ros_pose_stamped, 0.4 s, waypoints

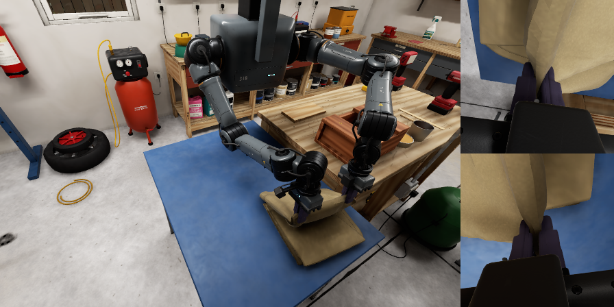R 614 -81 136, 14 1 -99, 99 3 14, 10. L 608 127 137, 14 1 -99, -99 -3 -14, 9. Base. Camera 882 -456 747, -69 30 -66, 36 93 4
right_pose: {position: {x: 0.6138, y: -0.0808, z: 0.1364}, orientation: {x: 0.694, y: 0.716, z: 0.051, w: 0.048}}
right_gripper: {position: 0.0100}
left_pose: {position: {x: 0.6080, y: 0.1273, z: 0.1366}, orientation: {x: -0.717, y: 0.694, z: -0.048, w: 0.051}}
left_gripper: {position: 0.0089}
base: {forward: 0.0000, left: 0.0000, turn_left: 0.000}

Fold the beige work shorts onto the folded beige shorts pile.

right_pose: {position: {x: 0.6166, y: -0.0809, z: 0.1335}, orientation: {x: 0.694, y: 0.716, z: 0.053, w: 0.051}}
right_gripper: {position: 0.0063}
left_pose: {position: {x: 0.6113, y: 0.1273, z: 0.1340}, orientation: {x: -0.716, y: 0.694, z: -0.053, w: 0.053}}
left_gripper: {position: 0.0052}
base: {forward: -0.0001, left: 0.0000, turn_left: 0.000}
